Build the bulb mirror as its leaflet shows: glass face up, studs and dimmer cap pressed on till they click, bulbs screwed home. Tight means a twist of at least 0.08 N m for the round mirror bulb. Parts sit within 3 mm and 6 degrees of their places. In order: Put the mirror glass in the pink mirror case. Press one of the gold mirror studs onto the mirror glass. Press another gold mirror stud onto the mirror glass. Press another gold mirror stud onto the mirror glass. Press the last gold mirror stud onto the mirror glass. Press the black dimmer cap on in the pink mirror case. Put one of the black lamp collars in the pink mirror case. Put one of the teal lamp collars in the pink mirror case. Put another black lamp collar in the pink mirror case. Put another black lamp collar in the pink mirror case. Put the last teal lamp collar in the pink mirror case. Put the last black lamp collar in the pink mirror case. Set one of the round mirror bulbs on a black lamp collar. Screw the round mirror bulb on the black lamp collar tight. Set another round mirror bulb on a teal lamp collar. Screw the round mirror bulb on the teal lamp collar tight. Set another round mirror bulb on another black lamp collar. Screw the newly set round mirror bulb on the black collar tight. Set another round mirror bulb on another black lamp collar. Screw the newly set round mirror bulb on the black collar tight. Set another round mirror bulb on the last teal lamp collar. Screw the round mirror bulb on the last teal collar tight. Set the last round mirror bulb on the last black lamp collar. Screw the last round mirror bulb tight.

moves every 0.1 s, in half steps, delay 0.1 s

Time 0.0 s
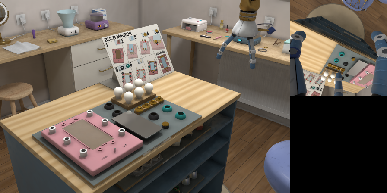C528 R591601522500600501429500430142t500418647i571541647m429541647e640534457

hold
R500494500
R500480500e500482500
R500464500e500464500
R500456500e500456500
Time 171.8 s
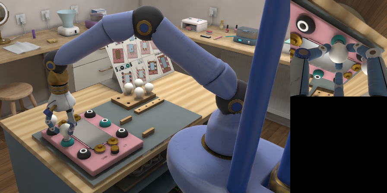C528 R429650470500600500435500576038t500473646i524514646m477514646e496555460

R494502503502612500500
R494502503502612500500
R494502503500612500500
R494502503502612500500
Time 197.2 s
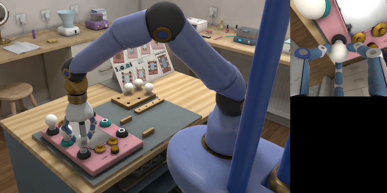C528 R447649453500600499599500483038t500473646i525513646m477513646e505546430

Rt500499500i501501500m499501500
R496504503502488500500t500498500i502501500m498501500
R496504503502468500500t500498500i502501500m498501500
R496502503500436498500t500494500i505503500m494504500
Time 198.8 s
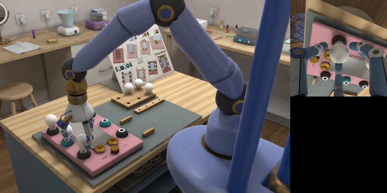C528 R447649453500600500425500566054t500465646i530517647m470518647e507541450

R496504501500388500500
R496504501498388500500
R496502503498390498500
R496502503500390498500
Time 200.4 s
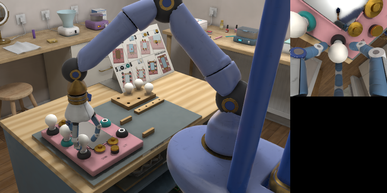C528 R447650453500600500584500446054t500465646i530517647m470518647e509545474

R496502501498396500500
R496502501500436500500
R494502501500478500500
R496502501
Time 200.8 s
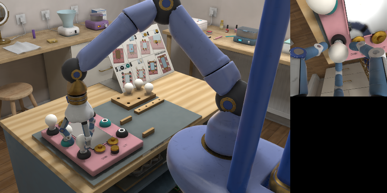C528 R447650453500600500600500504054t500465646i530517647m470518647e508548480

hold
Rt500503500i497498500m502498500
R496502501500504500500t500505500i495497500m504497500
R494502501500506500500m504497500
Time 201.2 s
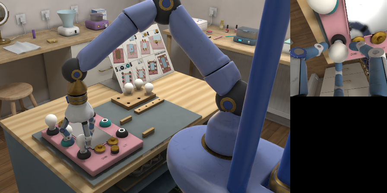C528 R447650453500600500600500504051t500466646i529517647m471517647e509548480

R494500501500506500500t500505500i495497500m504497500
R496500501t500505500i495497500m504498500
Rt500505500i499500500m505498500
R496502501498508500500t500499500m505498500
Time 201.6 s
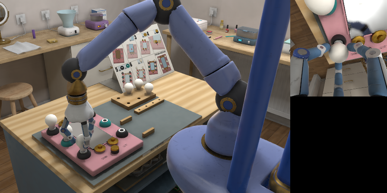C528 R447649453500600500600500500042t500471647i525514647m475514647e509548480

R496502501500546500500t500503499i495497498m503498499
R496502501500590500500t500508497i487493495m508495496
R496502501500608500500t500513495i484491493m512493494
R496502501500612500500t500513495i483491493m513492494
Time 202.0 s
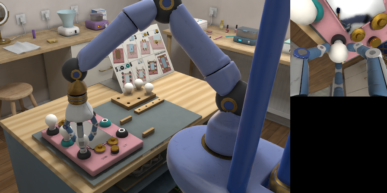C528 R447650453500600500590500456040t500471647i524514647m477513646e509547477

R496502501502612498500t500514495i483490492m515492493
R496502501502612498500t500514495i483489492m516492493
R496502501500612500500
R498502500500612500500
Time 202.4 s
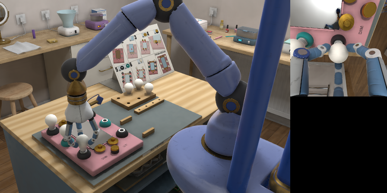C528 R447650453500600500525500403038t500472646i523514646m477513646e508544470

R498502500502612500500
R498502500502612500500
R498502500500612500500
R498502500500612498500e526470447
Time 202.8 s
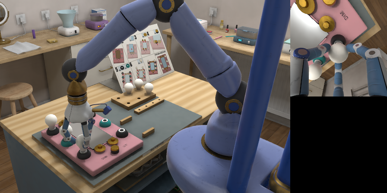C528 R447650453499600500435500424038t500472646i523514646m477513646e508542462

R498502500500612498500
R498502500500612500500
R498502500502612500500
R498502500502612498500
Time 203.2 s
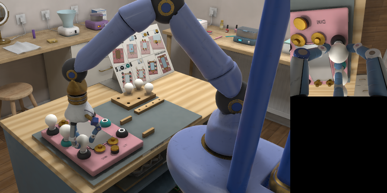C528 R447650453500600500400500500038t500472646i523514646m477513646e508542455

R498502500500612498500i484488492
R498502498500612500500
R498502498502612500500
R498502498502612500500
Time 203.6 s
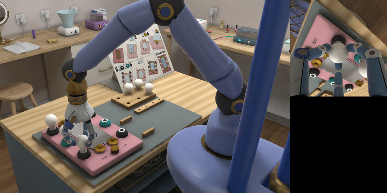C528 R447650453500600500435500576038t500472646i523514646m477513646e507542449

R498502498500612500500
R496502499500610500500
R496502501500612500500
R496502501502612500500
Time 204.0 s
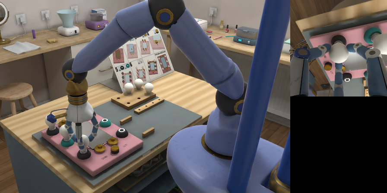C528 R447650453500600500515500599038t500472646i524514646m477513646e507542442

R496502501502612498500
R496502501500612500500
R496502501500612500500e532484446
R496502501502612500500
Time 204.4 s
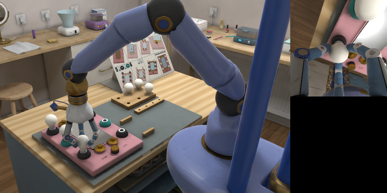C528 R447650453500600499584501554038t500472646i524514646m477513646e506544435

R494502501502612500500
R494502501502604500500
R496500503500564500500
R496500503500522500500
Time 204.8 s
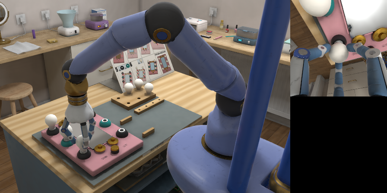C528 R447650453500600500599500489038t500472646i524514647m478513646e505547429

Rt500512496i486489494m513492494
Rt500510497i488491496m510493496
Ri488491495m510493495
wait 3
R497500505
hold
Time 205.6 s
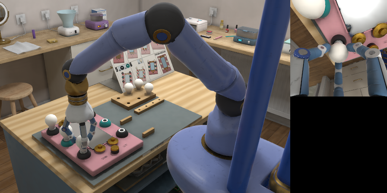C528 R447650453500600500599500485039t500472647i524513647m477513646e505547429

hold
R494500503500504500500t500508497i491493496m509495496
R494500501500506500500t500503499i497498499m503498499
Rt500499500i501500500m499500500
R496502503502498500500t500498500i501500500m499500500
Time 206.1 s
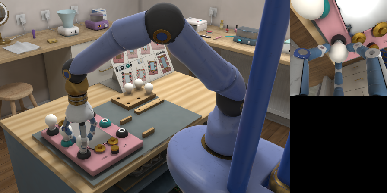C528 R447650453500600500598500482040t500471647i525514647m477513646e505547429

R496502503502488500500t500498500i501501500m498501500
R496502503500470500500t500497500i502501500m498501500
R496502503500436498500t500495500i505503500m495503500
R496504503500404498500m495503500
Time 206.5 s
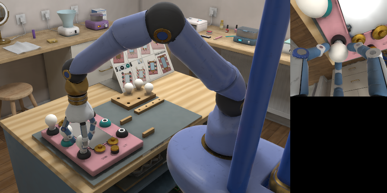C528 R447650453500600500600500500045t500468647i526515647m474514646e505546431

R494502503498392500500m496503500
R496502503498390500500i502501499
R496502503500388500500
R496502501500388500500
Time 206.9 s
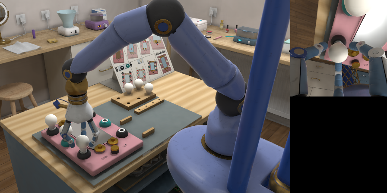C528 R447650453500600500576500566054t500465647i530517647m470517646e506544437

R496502501498390500500
R496502503498390500500
R496502503500388500500
R496502501500388500500
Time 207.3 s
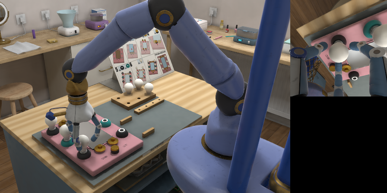C528 R447650453500600500490500599054t500465647i531517646m470517647e507542445

R494502501500390498500
R494502503500390498500
R496504503498390500500
R498504500498390500500
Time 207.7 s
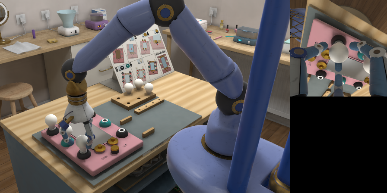C528 R447650453500600500418500558054t500465647i531517646m470517647e507542451

R496502501498390498500
R496502501500388498500
R496502503500388500500
R496502503498390500500e531476503
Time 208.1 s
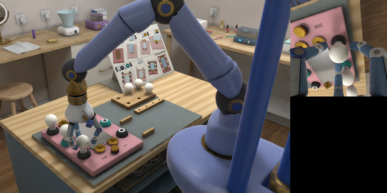C528 R447650453500600500403500476054t500465647i531517646m470517647e508542458

R496502501498390498500
R496502501500390498500
R496502501500390500500
R496504501498388500500
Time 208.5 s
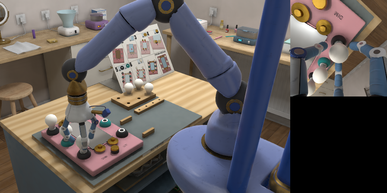C528 R447650453500600500444500417054t500465647i531517646m470517647e508542462

R496504501498388500500
R496502501498390500500
R496502501500390500500
R496502501500388500500
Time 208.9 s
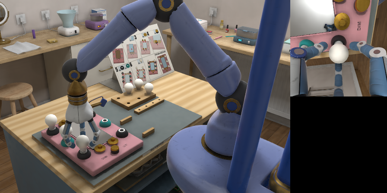C528 R447650453500600500526500403054t500465647i531517646m470517647e508544469

R496502501498388500500
R496502503498390500500
R496502501498390500500
R496502501500396500500
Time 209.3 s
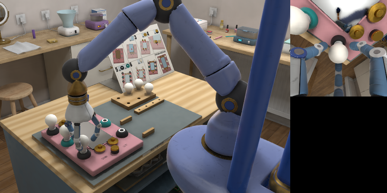C528 R447650454500600500594500465054t500465647i531517646m470517647e508547478

R494502501500436500500
hold
hold
hold
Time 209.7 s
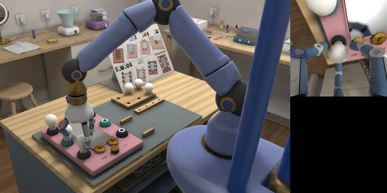C528 R447650453500600500600500504054t500465647i531517646m470517647e508549480

hold
hold
R496502499
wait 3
R496502501500502500500t500506500i496498500m504498500
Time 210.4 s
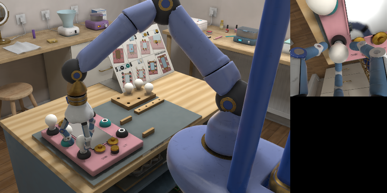C528 R447650453500600500600500503054t500465647i531517646m470517647e508549480

R496502501500504500500
R496502501498504500500t500506500m504498500
Rt500506500i496498500m504498500
Rt500506500i496498500m504498500
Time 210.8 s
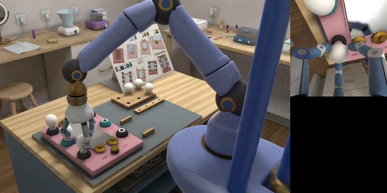C528 R447650453500600500600500501044t500471647i527515646m474515646e508549480

R496500501500508500500t500501499m504498500
R496502501500548498500i501500500m501499500
R496502501500590498500t500507497i494496498m506496498
R496502501502610500500t500514496i488493495m511493495
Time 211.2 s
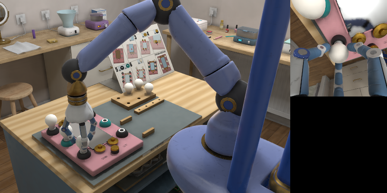C528 R447650453500600500594499466042t500471647i526514646m476514647e508547477

R496502501502614500500t500517495i483491493m516490493
R498502500500614500500m516490493
R498502500500614500500
R498502500502614498500
